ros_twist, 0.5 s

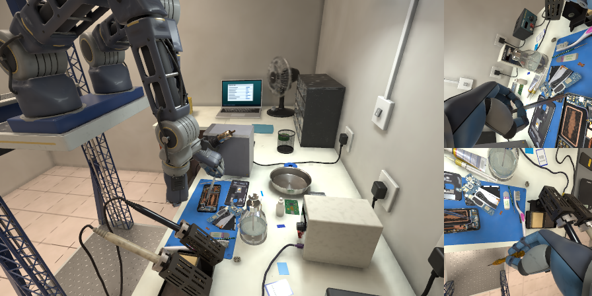R 562 -193 137, -56 49 -67, 34 -61 -72, 0, tips 16 33 103, 21 46 105, 5 45 105, -9 32 50. L 654 -59 114, 21 27 -94, -95 30 -12, 0, tips 15 -30 90, 17 -42 92, 5 -36 58, -8 -35 51. Camera 813 -630 516, -21 87 -45, 98 20 -6

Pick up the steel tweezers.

right_twist: {linear: {x: -0.069, y: 0.031, z: -0.095}, angular: {x: 0.25, y: 0.59, z: -0.40}}
right_gripper: {position: 0.000}
right_thumb: {thumb_x: 0.000, thumb_y: 0.000, thumb_z: 0.000}
right_index: {index_x: 0.000, index_y: 0.000, index_z: 0.000}
right_middle: {middle_x: 0.000, middle_y: 0.000, middle_z: 0.000}
right_ring: {ring_x: 0.000, ring_y: 0.000, ring_z: 0.000}
left_twist: {linear: {x: 0.034, y: 0.002, z: -0.025}, angular: {x: 0.16, y: -0.02, z: -0.09}}
left_gripper: {position: 0.000}
left_thumb: {thumb_x: 0.000, thumb_y: 0.000, thumb_z: 0.000}
left_index: {index_x: 0.000, index_y: 0.000, index_z: 0.000}
left_middle: {middle_x: 0.000, middle_y: 0.000, middle_z: 0.000}
left_ring: {ring_x: 0.000, ring_y: 0.000, ring_z: 0.000}
